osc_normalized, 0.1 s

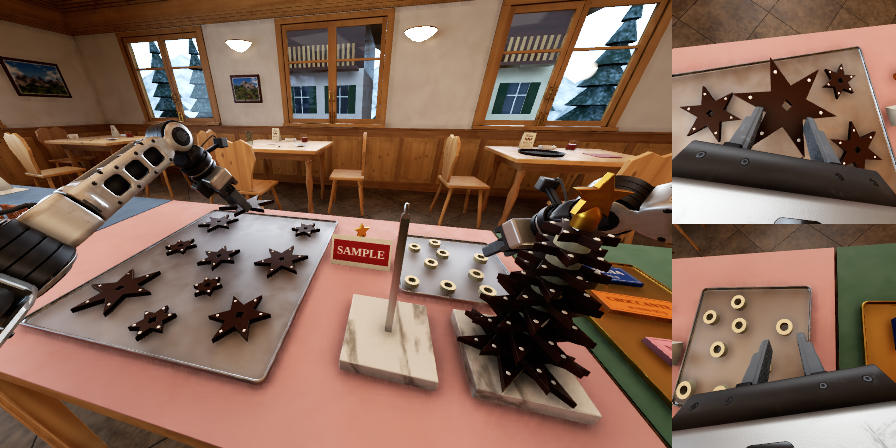R 598 -239 861, 62 16 -77, 25 -97 0, 35. L 628 395 905, 50 -22 -84, -41 -91 -1, 57. Base. Camera 130 19 1130, 87 19 -45, 21 -98 0

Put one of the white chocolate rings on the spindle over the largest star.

[0.000, 0.000, 0.000, 0.000, 0.000, 0.000, 0.36, -0.064, -0.092, 0.097, 0.002, -0.001, -0.054, 0.14, 0.000, 0.000, 0.000]
